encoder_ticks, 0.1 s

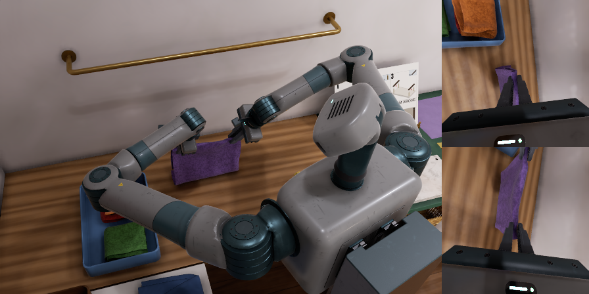R joints 89 34 -105 120 -130 68 20, 621 -84 1002, 49 16 -86, 86 -26 44, 12. L joints 77 31 -87 107 52 -84 -27, 681 112 1001, 45 1 -89, 86 -26 44, 12. Torso joints 809. Base. Camera -268 512 2099, 58 -36 -73, -52 -85 0
3056,2430,855,3413,566,2827,2272,12,2924,2395,1064,3265,2635,1087,1737,12,809,0,0,2048

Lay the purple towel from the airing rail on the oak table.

3024,2417,835,3450,500,2854,2331,8,2898,2418,1039,3319,2592,1094,1780,9,807,0,0,2048
